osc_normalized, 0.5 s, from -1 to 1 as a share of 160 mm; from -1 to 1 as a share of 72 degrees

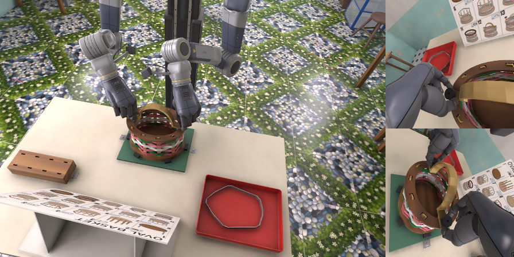R 416 -92 149, 0 0 -100, 63 77 0, 10, tips 15 29 124, 15 65 125, 6 43 73, -10 41 65, -21 39 59. L 420 91 148, 0 0 -100, -86 -52 0, 9, tips 15 -30 124, 15 -66 125, 6 -43 72, -10 -40 65, -21 -40 58. Base. Camera 977 170 813, -63 -5 -77, -16 98 7

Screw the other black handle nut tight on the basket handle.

[-0.010, 0.010, 0.001, -0.005, 0.000, -0.690, 1.00, 0.005, 0.024, -0.009, 0.002, -0.014, -0.009, 0.002, 0.001, -0.023, 0.000, -0.004, -0.021, 0.002, -0.004, -0.017, -0.007, 0.006, -0.001, -0.003, 0.000, -0.692, 1.00, -0.006, -0.021, -0.006, -0.003, 0.021, -0.006, 0.002, -0.001, -0.021, 0.001, 0.004, -0.023, 0.004, 0.000, -0.011, 0.000, 0.000, 0.000]
